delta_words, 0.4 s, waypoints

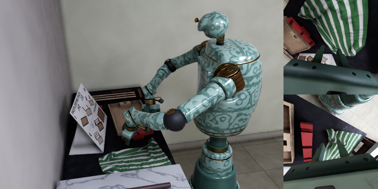R 35 877 1501, 5 93 -35, 73 -27 -63, 40. L -94 848 1287, -13 91 39, -47 29 -83, 40. Base. Camera 1002, -1 41 91, 100 3 0

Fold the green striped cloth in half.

R left 5 up 1 near 5 tipaway 7 ccw 23 tipleft 8 L right 75 down 12 near 15 tipnear 12 cw 18 tipleft 3 B500500500
